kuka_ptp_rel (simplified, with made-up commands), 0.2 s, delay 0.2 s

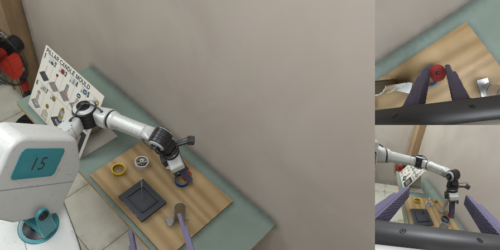R joints 27 44 15 134 -63 71 -29, 345 -122 329, 24 97 -10, 95 -21 24, 128. L joints 92 34 -84 92 -106 82 49, 593 135 99, 40 -7 -91, -17 -98 0, 37. Torso joints 256. Camera 126 -575 1291, 36 57 -74, 88 -47 6

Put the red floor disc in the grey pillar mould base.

R: PTP_REL {A1 -0.12, A2 -0.04, A3 0.00, A4 0.05, A5 -0.05, A6 -0.01, A7 -0.06}
L: PTP_REL {A1 2.81, A2 2.95, A3 2.36, A4 7.65, A5 3.51, A6 4.08, A7 4.43}
L: GRIP(30.5)
